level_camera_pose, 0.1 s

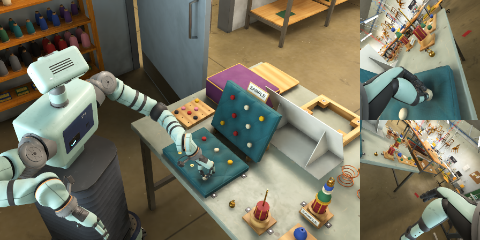R -273 943 533, 0 100 0, 92 0 -40, 81, tips 13 -10 103, 18 89 104, 3 90 105. L 103 1204 947, 1 100 0, -97 1 23, 4, tips 13 -30 104, 17 -45 105, 4 -48 105. Base. Camera 1255, -1 68 74, 100 1 0
R432736383500600500592500460081t500500500i500500500m500500500 L526801487501600500403501523004t500500500i500500500m500500500 B500500500

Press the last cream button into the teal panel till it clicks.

L526806487500600500403500523000t500494498i500503499m500503499
